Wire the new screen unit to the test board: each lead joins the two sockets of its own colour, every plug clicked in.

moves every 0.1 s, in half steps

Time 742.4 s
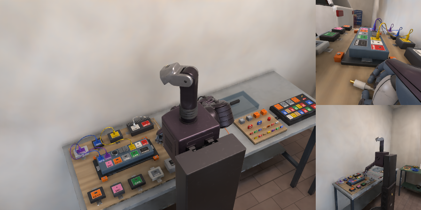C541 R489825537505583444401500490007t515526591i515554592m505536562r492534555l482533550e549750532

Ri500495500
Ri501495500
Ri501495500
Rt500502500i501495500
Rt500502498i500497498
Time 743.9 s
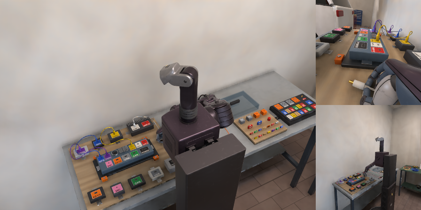C541 R489823537505583445401500490000t514530590i516545592m506537555r492534550l482533545e552747534

R490436497522494511500
R487438494529490516500m500501499r500501498l500501499
R486440491534490517500
R486442491536490518500
R484444491536488520500
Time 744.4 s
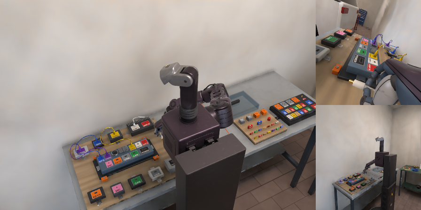C541 R487807536498595467402491482000t514530590i516545592m506537553r492535548l482534543e563734539

R482448492536488520500e521452513
R480452489534488519500
R478456491534488517500i501495497r499501499l500501499
R476460490534488517500
R473468491536488518500
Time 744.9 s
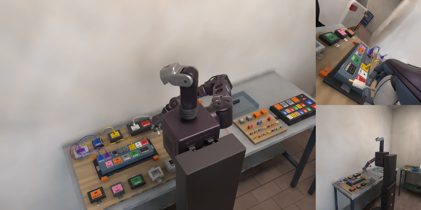C541 R481795536484599496406484469000t514530590i517545591m506537553r491535547l482535543e566723542

R472472489534488517500e479456512
R466476487534488517500e490484505
R464478486534488517500e506528494
R462482488536488518500
R463486492536488518500t501507497i500494497r500501500
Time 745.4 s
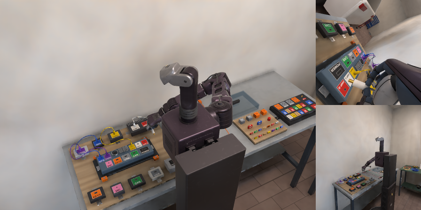C541 R473789534469593522413482454000t514530590i517545591m506537553r491535547l482535543e565723542

R458490493536488518500t501508496i500493496
R456492492538488519500t502509495i501492495
R457492490538488519500t502510495i502491495
R459492491536488518500t502512494i502490494
R457492490536488518500t501510495i502491495
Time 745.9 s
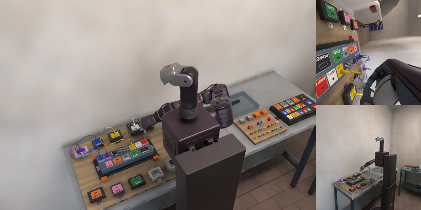C541 R462786533453576544421486440000t515531590i516545591m506537553r491536547l482535542e563737538

R457492490536488518500i502492495
R459502491536488518500t501506497i501495497
R459518491536488518500
R469540492527492513500
R483558494515496507500
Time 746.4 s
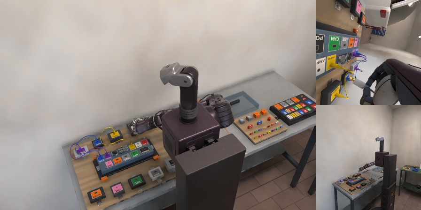C541 R452788532439554558429494430000t515531590i516545592m506537553r491536547l482535542e559749532

R497552497
R501530498
hold
hold
hold
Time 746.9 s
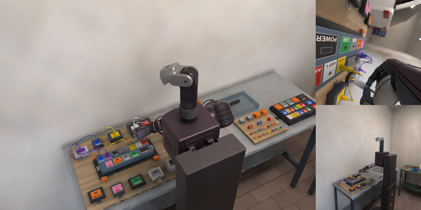C541 R452795532438552559429495430000t515531590i516545592m506537553r491536547l482535542e558754529

R498520499507500504500
R501540498514500509500
R503552499518500510500
R503546499517500507500
R501530498
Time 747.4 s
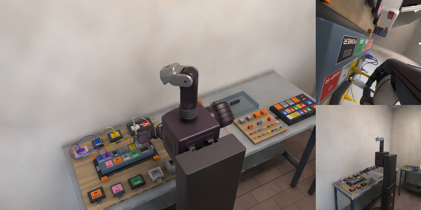C541 R452803532435542564429499429000t515531590i516545592m506537553r491536547l482535542e559762521

R501514498504502501500
hold
hold
hold
R498504499
R496506499
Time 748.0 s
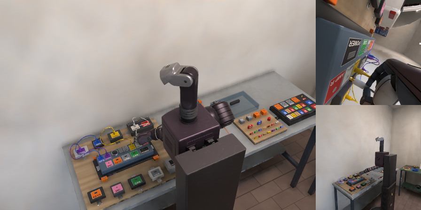C541 R452804532436541565429499430000t515531590i516545592m506537553r491536547l482535542e559764518

R498510499
R500512500
R503512497
R504510495
R504508495i501494497
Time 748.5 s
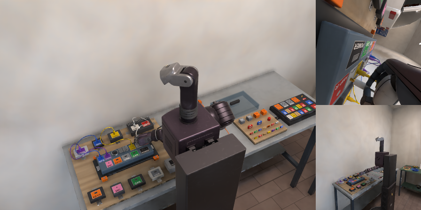C541 R452806531435541565429499430000t514531590i516545592m506537553r491536547l482535542e559766517

R503508497500500500500t501507497i501492496
Rt502509496i502491495
Rt502510495i502490494
Rt502511494i502489493
R502508501498500499500t503512493i503488492
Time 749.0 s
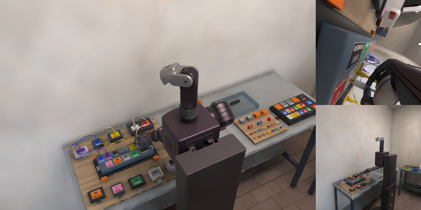C541 R452806531435540564429498430000t514531590i516545592m506537553r491536547l482535542e559766517

R501510503496500501500
R503510503495500503500
R502512501
hold
R502512501
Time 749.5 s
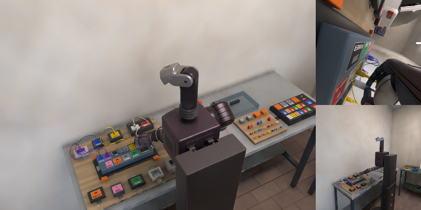C541 R452806531434540563429495429000t513531590i516545592m506537553r491536547l482535542e559766516

hold
hold
hold
R504512499499500502500
R506514500499500504500
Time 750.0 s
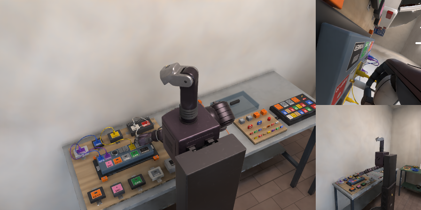C541 R452806531433540563430494429000t513531590i516545592m506537553r491536547l482535542e559766516

R506516500499502504500
hold
hold
hold
R502508501
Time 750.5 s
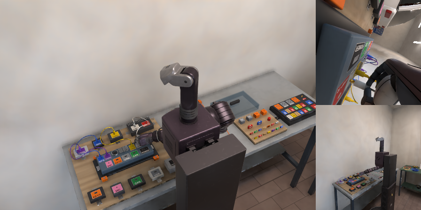C541 R453806531433538564429493430000t513531590i516545592m506537553r491536547l482535542e560768514

R503500499
R500492500
R498486499
R498486499t501509496i501492496
Rt501506497i501495497
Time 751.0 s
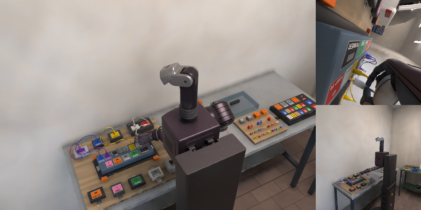C541 R453803531434539564429493430000t514531591i518544592m506537553r491536547l482535542e561766516

hold
hold
hold
hold
R493504502498498499500
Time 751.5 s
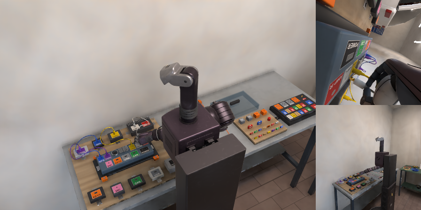C541 R453803531434539564429493430000t514531590i516545592m506537553r491536547l482535542e561766516

R489506507496498501500
R489504507
hold
hold
hold
R503504499503500497500
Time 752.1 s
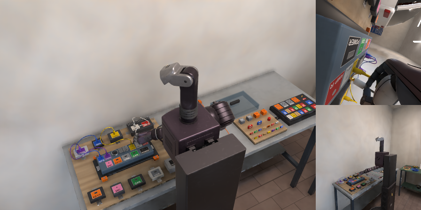C541 R451804532433540562430492430000t514531590i516545592m506537553r491536547l482535542e559766517

R503506499506500494500
R503508499
R503510499504502495500
R503510497
R504508495
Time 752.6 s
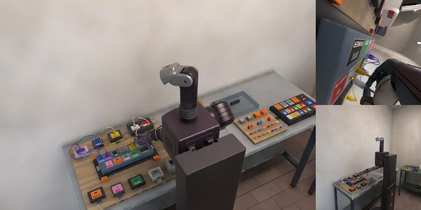C541 R452806532435541564429497430000t514531590i516545592m506537553r491536547l482535542e559766517

R504508493
R506508494i501493497
Rt502508496i502492496
Rt502509496i502491495
Rt502510495i501490494
